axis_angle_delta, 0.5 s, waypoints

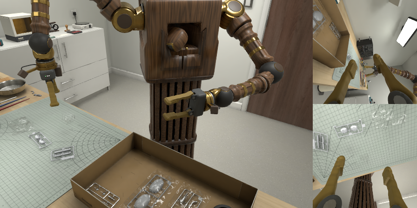R 223 -533 136, -2 0 -100, -98 -18 2, 98. L 455 -128 176, 23 -97 0, 9 3 100, 45. Camera 1052 -271 538, -86 15 -49, 17 99 0

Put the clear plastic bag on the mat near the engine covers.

done
